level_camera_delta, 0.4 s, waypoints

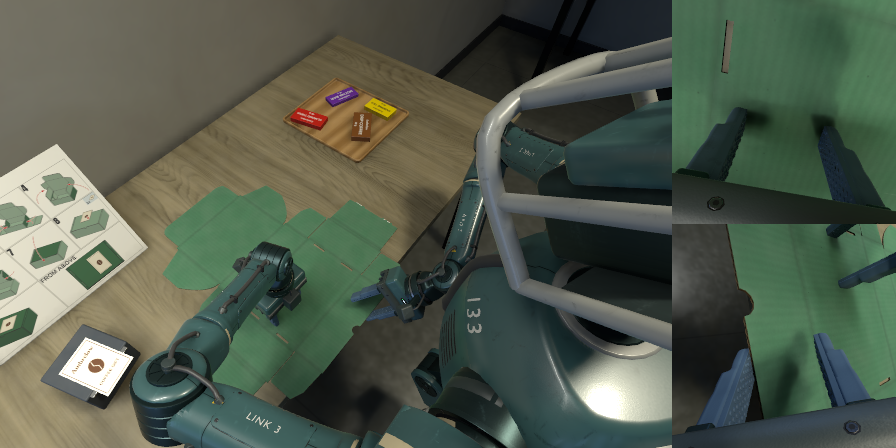R 45 840 376, -78 62 2, -55 -71 44, 48. L -129 848 375, 0 100 0, 63 0 78, 60. Base. Camera 863, -2 81 58, 100 2 0

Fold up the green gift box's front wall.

R488483510500500501470 L500512500500500500500 B500500500
